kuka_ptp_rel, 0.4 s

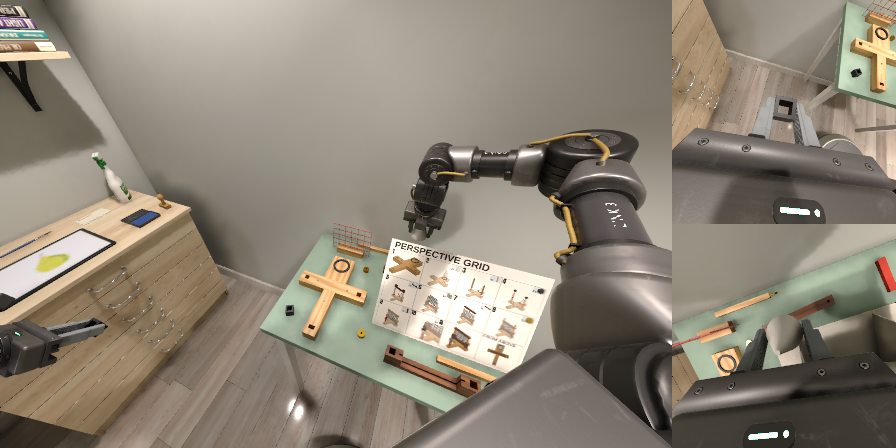R joints 107 56 -120 96 -74 -12 0, 547 -516 1024, 21 -27 -94, -78 -63 1, 48. L joints 32 58 -16 104 -70 -8 -112, 564 378 1026, 54 -48 -70, -66 -75 0, 26. Torso joints 815. Base. Head -23 39. Camera 130 -33 1521, 71 -30 -63, -39 -92 0

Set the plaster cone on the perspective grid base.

R: PTP_REL {A1 -3.18, A2 -10.11, A3 1.98, A4 -2.96, A5 3.46, A6 1.14, A7 -4.30}
R: GRIP(38.7)
L: PTP_REL {A1 -0.01, A2 -0.02, A3 -0.02, A4 -0.12, A5 0.03, A6 0.02, A7 -0.10}
L: GRIP(1.4)
